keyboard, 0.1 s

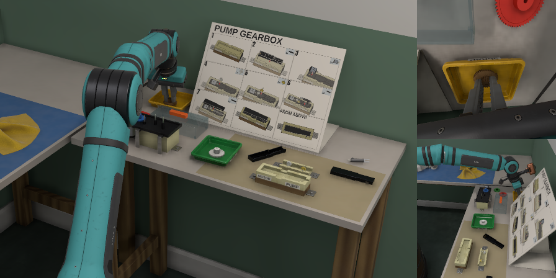R -89 956 1963, 8 93 35, -97 0 23, 13. Camera 986, 2 49 87, 100 -3 0

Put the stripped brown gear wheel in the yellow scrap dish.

> x13
